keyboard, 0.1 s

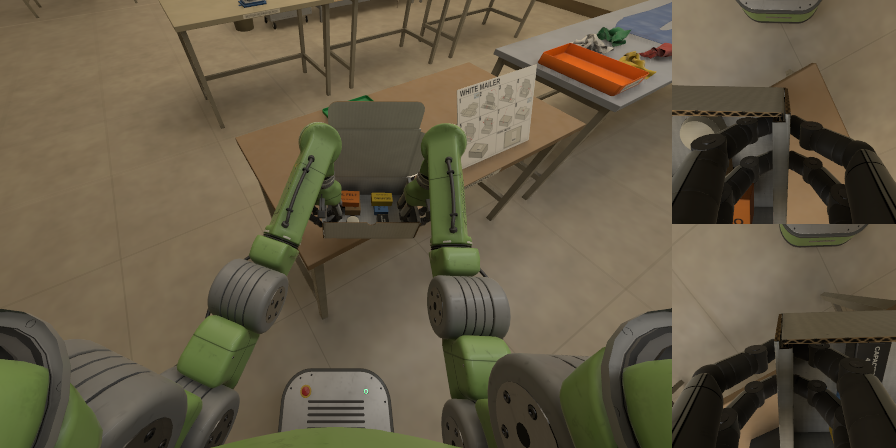R 215 581 420, 0 100 0, -100 0 0, 2, tips 19 -8 145, 18 10 146, -18 10 146, -18 -8 146. L -34 580 422, 0 100 0, -100 0 1, 2, tips 19 7 145, 18 -11 146, -18 -11 145, -18 7 146. Base. Head 0 55. Camera 742, 0 82 57, 100 0 0

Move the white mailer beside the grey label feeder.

R> x2 middle 0 -1 -2 ring 0 0 1 L> x2 B 17 2 0.0
